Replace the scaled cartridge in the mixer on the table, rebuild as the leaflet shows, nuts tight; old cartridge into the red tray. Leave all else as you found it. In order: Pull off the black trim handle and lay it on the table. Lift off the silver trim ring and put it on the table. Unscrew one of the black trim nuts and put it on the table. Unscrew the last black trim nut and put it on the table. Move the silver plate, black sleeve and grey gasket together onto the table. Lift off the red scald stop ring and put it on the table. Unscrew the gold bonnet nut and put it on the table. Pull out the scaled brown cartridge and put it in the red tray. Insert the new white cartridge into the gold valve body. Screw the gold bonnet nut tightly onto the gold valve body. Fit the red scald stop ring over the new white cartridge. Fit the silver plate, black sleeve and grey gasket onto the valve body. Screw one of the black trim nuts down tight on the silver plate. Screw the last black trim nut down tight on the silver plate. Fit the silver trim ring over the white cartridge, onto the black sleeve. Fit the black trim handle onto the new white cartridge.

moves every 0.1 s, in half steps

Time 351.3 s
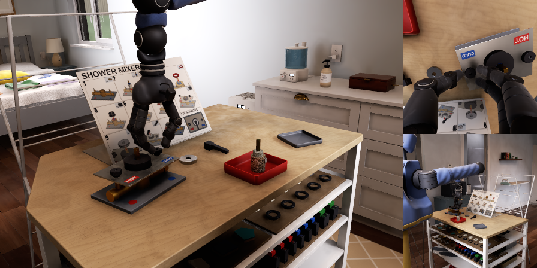C519 R469580461498600499425498434026t500475676i515523678m485524678e552469522

R494502500500402500500e512448502
R494504500500402498500
R494502500500400498500
R496504498500400498500e508452498
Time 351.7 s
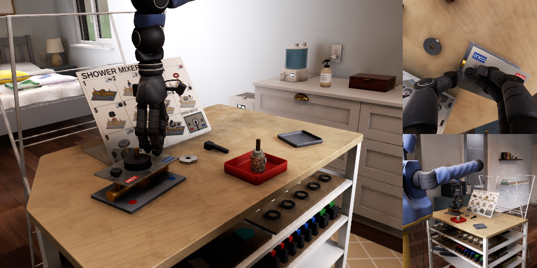C519 R468580461500600498487498401027t500475676i515523678m485524678e551462519

R494504500500402500500
R494504500500400500500e506446492
R496504500500398500500
R494502498500398500500e506440486
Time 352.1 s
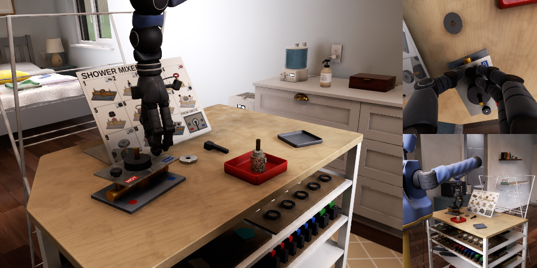C519 R468580461501600498558498418027t500475676i515523678m485524678e549455516

R494504498500398498500
R494502498500398498500
R496504498500396500500e507438482
R496504498500394500500
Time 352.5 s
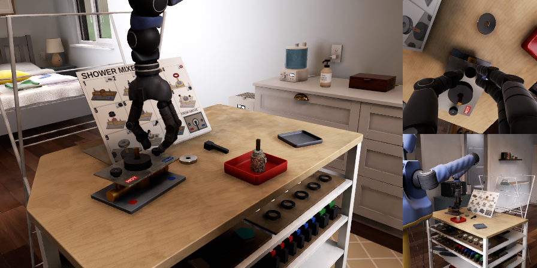C519 R468580461503600500598497481027t500475676i515523678m485524678e547447509

R498504496500392500500
R496504498500394500500e509434476
R496502500500394500500
R496502498500392500500
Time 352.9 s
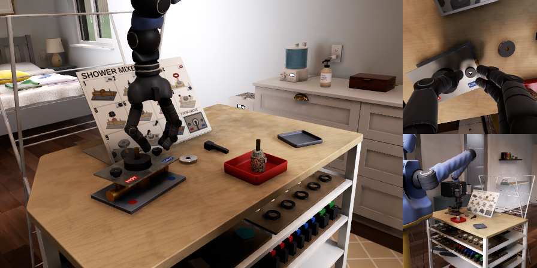C519 R468580461502600502583497556027t500475676i515523678m485524678e545437502

R498504498500392500500
R500504498500392498500e511432466
R498504500500392498500
R498504498500390500500
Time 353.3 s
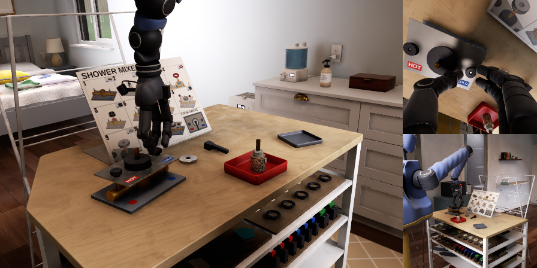C519 R468580460501600503517497599027t500475676i515524678m485524678e544429494

R498504500500392500500e515432464
R498506500500404500500e515444474
R498518500500430500500e516480509
R498524502498458500500e517502531
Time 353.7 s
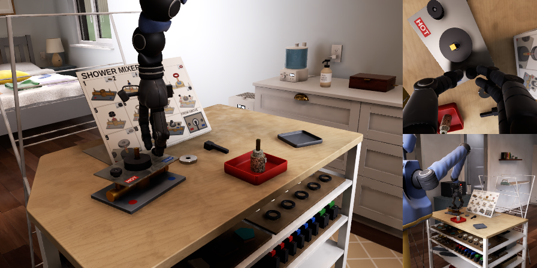C519 R469582460499600503457497590027t500475676i515523678m485524678e544424489

R496518504500480498500e517496525
R494508500500494500500e516482511
hold
hold
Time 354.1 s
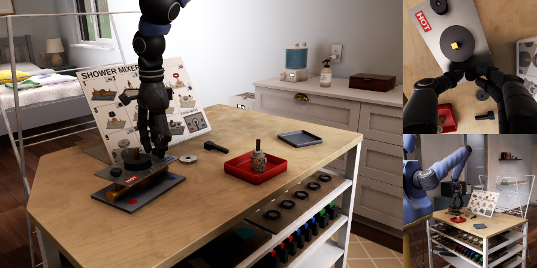C519 R469583460499600502452497588027t500475676i515523678m485524678e544427492

hold
Rt500502500i500498500m500498500
R496504502t500504500i500495500m500496500e518480513
Rt500504500m500496500e517484517
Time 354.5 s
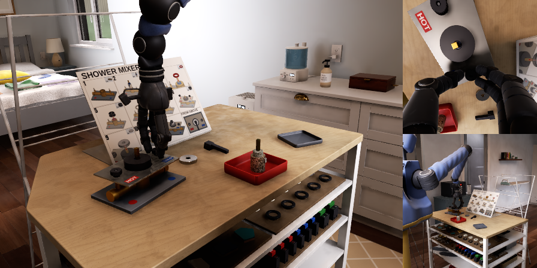C519 R469583460499600502452497588022t500477676i515521678m485522678e544428493

Rt500504500i500495500m500496500
Rt500504500i500495500m500496500
Rt500504500i500495500m500496500
Rt500499500i500495500m500496500
Rt500504499i500497499m500497499
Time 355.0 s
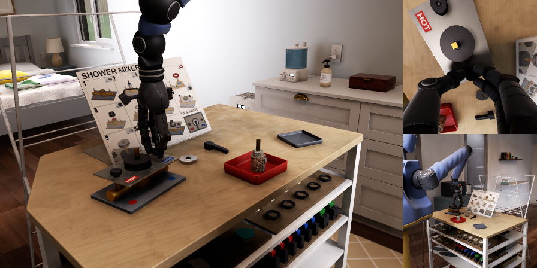C519 R469583460499600502452497588016t500479677i515516679m485518678e544428494

Rt500509496i500494497m500494497
Rt500515494i500490495m500490496
R498504500500504498500
R496504500500536500500t500514495i500490496
R496504500500578500500
